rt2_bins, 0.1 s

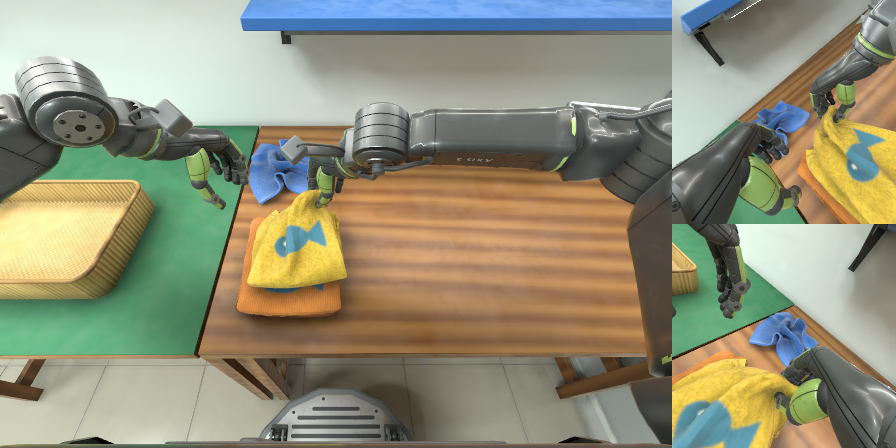R 470 33 95, -10 19 -98, 94 35 -3, 3, tips 15 41 122, 21 58 124, 4 59 124, -12 57 122, -28 59 109. L 439 177 154, -10 -19 -98, -94 34 3, 46, tips 15 -16 124, 21 -77 125, 4 -77 126, -12 -78 121, -28 -79 110. Base. Head 0 52. Camera 98 1 493, 62 0 -78, 0 -100 0

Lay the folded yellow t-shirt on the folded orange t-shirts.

0 126 126 133 128 128 128 255 128 128 128 128 128 128 128 128 128 128 128 128 128 128 128 128 128 128 128 128 128 133 128 128 128 128 128 128 128 128 128 128 128 128 128 128 128 128 128 128 128 128
